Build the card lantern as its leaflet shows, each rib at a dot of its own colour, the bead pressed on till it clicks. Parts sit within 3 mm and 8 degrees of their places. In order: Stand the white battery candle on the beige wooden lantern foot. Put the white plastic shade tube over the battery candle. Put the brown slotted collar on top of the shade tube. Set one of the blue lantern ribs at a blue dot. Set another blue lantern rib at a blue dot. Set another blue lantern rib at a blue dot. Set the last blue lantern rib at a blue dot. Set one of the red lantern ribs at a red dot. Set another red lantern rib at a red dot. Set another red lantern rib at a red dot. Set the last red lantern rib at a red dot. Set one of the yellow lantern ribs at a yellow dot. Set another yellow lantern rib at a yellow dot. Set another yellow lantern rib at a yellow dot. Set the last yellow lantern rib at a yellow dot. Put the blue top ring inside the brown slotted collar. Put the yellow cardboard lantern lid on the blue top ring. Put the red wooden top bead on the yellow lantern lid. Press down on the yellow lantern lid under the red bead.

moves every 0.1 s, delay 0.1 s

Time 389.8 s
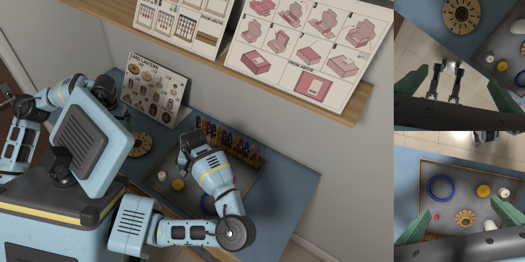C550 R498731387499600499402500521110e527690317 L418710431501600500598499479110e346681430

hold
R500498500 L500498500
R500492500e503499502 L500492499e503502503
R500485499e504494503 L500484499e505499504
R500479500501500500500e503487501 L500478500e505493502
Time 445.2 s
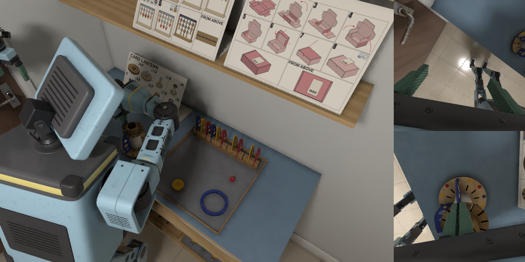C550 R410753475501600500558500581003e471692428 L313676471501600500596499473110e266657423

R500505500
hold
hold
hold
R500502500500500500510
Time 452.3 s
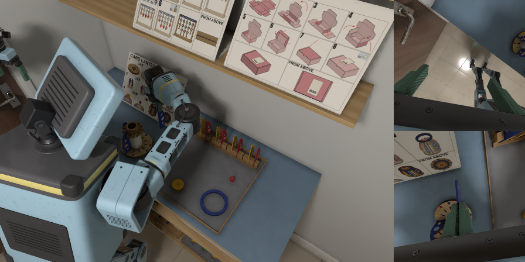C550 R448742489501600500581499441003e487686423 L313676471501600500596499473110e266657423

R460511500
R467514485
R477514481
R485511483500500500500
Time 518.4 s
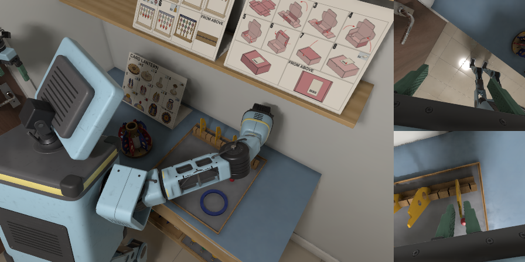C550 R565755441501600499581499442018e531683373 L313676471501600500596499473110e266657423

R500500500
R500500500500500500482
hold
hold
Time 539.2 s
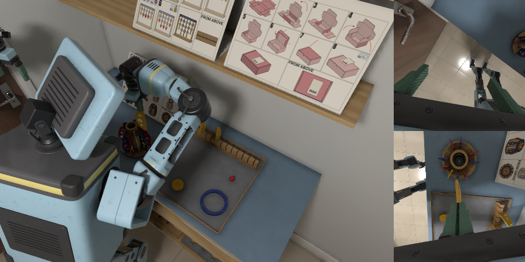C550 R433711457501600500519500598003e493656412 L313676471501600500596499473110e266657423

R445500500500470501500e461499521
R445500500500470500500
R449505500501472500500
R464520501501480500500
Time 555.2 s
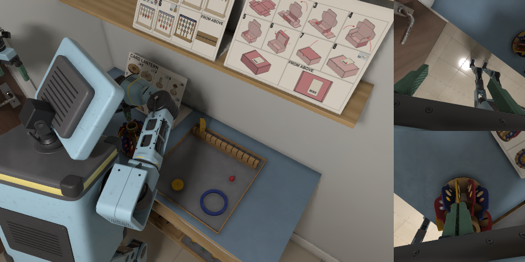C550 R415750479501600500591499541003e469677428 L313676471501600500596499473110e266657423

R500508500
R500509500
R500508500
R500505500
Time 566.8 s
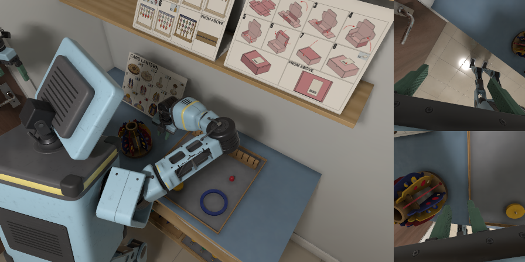C550 R465749446476597510591526467030e526675384 L313676471501600500596499473110e266657423

R538517470510474505500
R538517469511474504500
R538517470512475504500e513518444
R538517470513475504500e508514445
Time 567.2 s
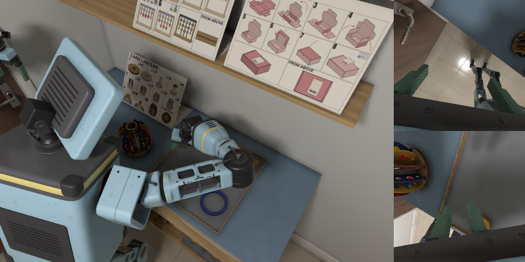C550 R481757433464592514593535508030e534684359 L313676471501600500596499473110e266657423

R538517470514475503500
R537516470514476503500
R536516470515477503500
R536516470516477503500
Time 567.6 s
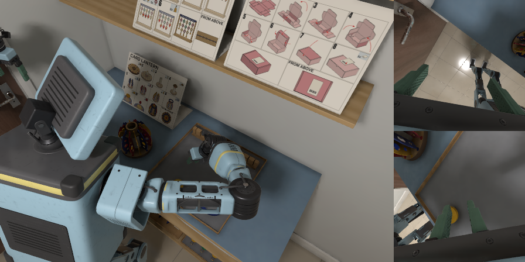C550 R497764420453586519581534548030e535690338 L313676471501600500596499473110e266657423

R536516470516478502500
R536515471516478502500
R536515472517478502500
R535518473519479501500
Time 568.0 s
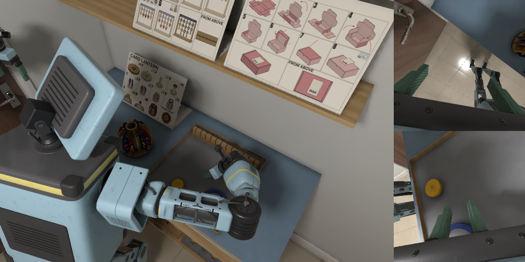C550 R513770408442578522559522578030e533692327 L313676471501600500596499473110e266657423

R532521474519480501500
R523523481516483501500
R512522491513488500500
R504515497507493500500
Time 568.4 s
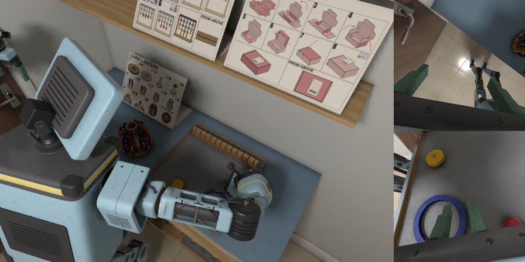C550 R523780399434571525538502592030e533693330 L313676471501600500596499473110e266657423

R501506499
R500501500
R500500500500500499500
hold
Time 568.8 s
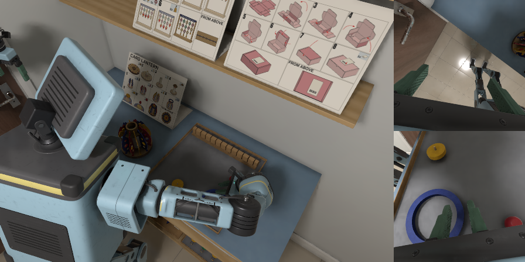C550 R524781399434571525536500593030e534693331 L313676471501600500596499473110e266657423

hold
R497503501
R495507500500500500493
R495510500
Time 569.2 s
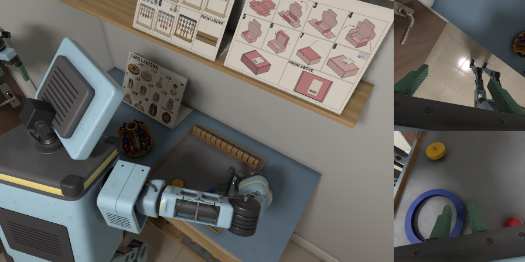C550 R522783399434571525536500593022e534694332 L313676471501600500596499473110e266657423

R498510500499500500500
R500507500
hold
hold
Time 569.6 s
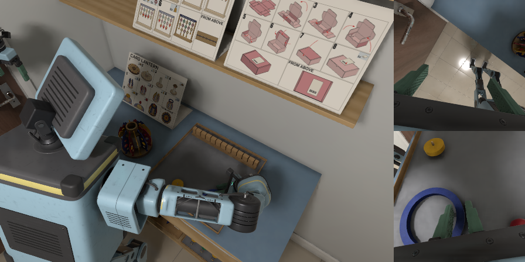C550 R522786399434571524536501593023e534694334 L313676471501600500596499473110e266657423

R500500499500500500487
hold
R500500500
hold
hold
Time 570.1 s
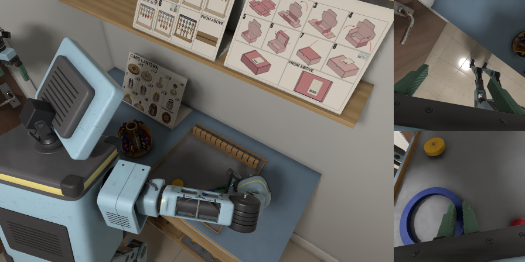C550 R522786399434571525536501593013e534694334 L313676471501600500596499473110e266657423

R500500500500500500496
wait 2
R496491503
R490482508
R479478518
R469478526
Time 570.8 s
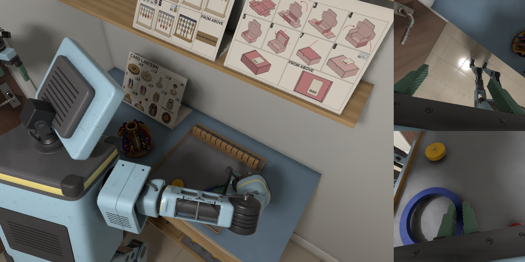C550 R519781402434571525536501593013e534693331 L313676471501600500596499473110e266657423

R464479532
R463480533
R462480533
R462480532
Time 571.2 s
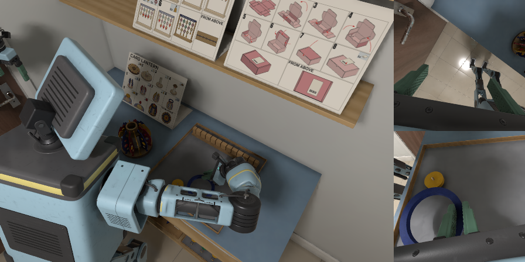C550 R503772415434571524536501593013e535693336 L313676471501600500596499473110e266657423

R462480532
R462481532
R462481532
R462480533e500493534
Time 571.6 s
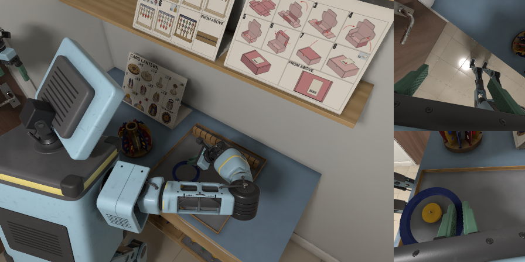C550 R486763429434571524536501593013e535692348 L313676471501600500596499473110e266657423

R462480533e498490537
R462480532e496490538
R462480532e494490538
R463481532e491490540
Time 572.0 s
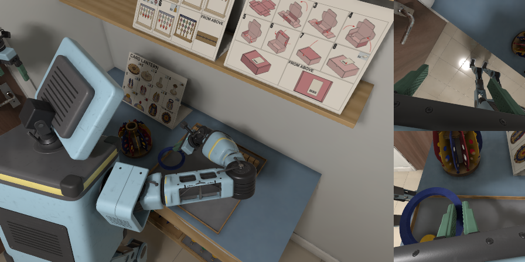C550 R470755443435572524536501593013e533687365 L313676471501600500596499473110e266657423

R462479533e488488541
R462480532e485487542
R462482532e482488542
R461485533e479489542
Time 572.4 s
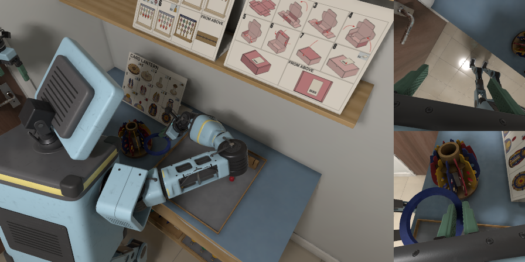C550 R453746457435572524536501593013e527682383 L313676471501600500596499473110e266657423

R460490534e476492541
R460496534e472495542
R460498534e469497540
R462501532e469501536
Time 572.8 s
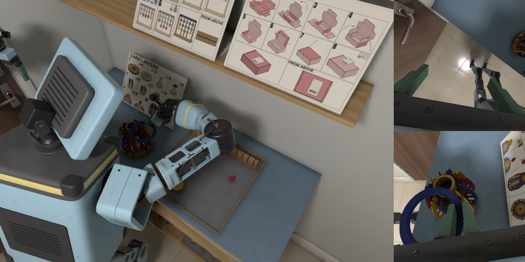C550 R435743471435572524536501593013e514680402 L313676471501600500596499473110e266657423

R471502526e475502526
R481505516e482504518
R492503508e492503508
Re498501502
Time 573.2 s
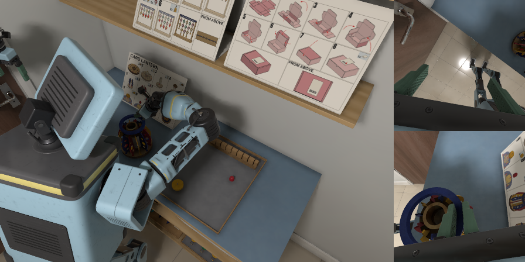C550 R424744481435572525536500593013e506681410 L313676471501600500596499473110e266657423

hold
hold
R499503499
R498504499
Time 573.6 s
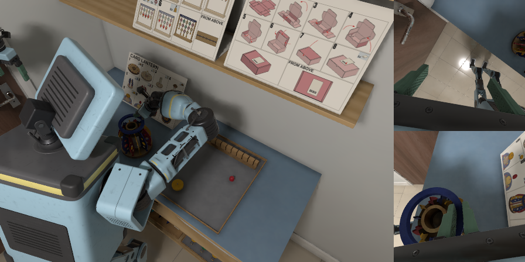C550 R424744481435572525536500593013e506681410 L313676471501600500596499473110e266657423

R498505499
R500505500
R501506500
R500507500
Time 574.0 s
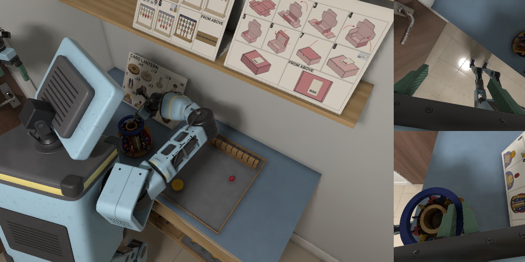C550 R424747481435572525536500593013e506682410 L313676471501600500596499473110e266657423

R500508501
R500508501
R500505500
hold
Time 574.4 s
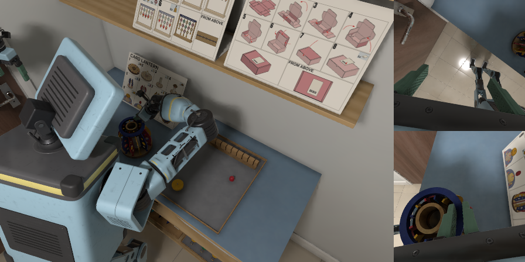C550 R423750481435572525536500593013e506684411 L313676471501600500596499473110e266657423

hold
hold
R501499501500500500510
R501499501500500500505
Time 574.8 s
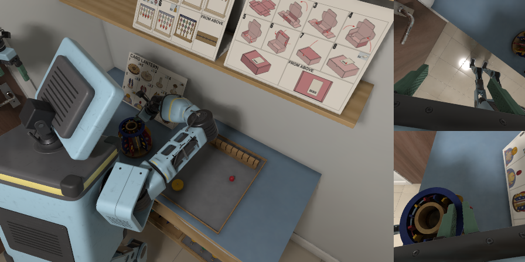C550 R424750481435572525536500593021e506684411 L313676471501600500596499473110e266657423

hold
hold
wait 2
R500489500
R502478497499500500540
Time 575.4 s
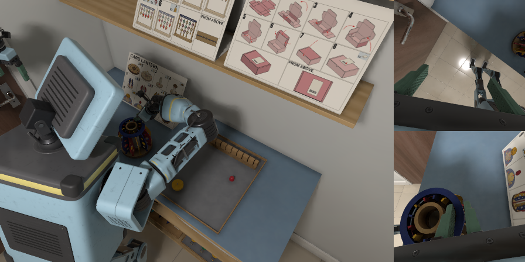C550 R424749481435572525536500593018e506683411 L313676471501600500596499473110e266657423

R511478484498501497540
R521486468495502493540
R528495459494502491540e516465475
R531505455493503490529e515470474
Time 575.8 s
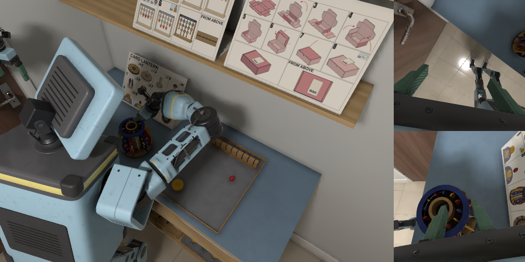C550 R430741472441577523538502592058e512671403 L313676471501600500596499473110e266657423

R531515455493503489500e514481476
R530523457493503489500e516494477
R530526457493503489500e519509477
R531527457493504489500e521517475
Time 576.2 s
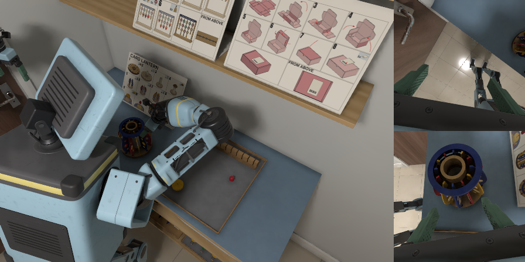C550 R444748453455587518543504590080e519668392 L313676471501600500596499473110e266657423

R531527457493504489500e521524474
R531526458493504488500e520524472
R531527457493504488500e517524472
R531524459495504489500e515520470
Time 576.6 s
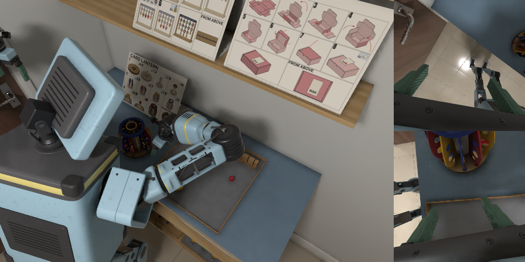C550 R458759435471595511549505587080e528678379 L313676471501600500596499473110e266656422

R531527457494504489500e514524469
R531524458494504488500e511521470
R530524459495504488500e508518471
R528526460495504489500e506517473
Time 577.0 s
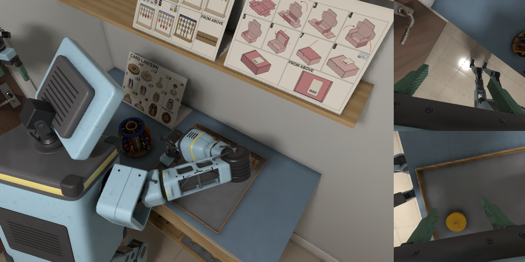C550 R471770416488599505555502584080e533687366 L313676471501600500596499473110e266657423

R521524472496503491500e503515484
R512521486497502494500e500513497
R505513495498501496500e499509503
Re500504501
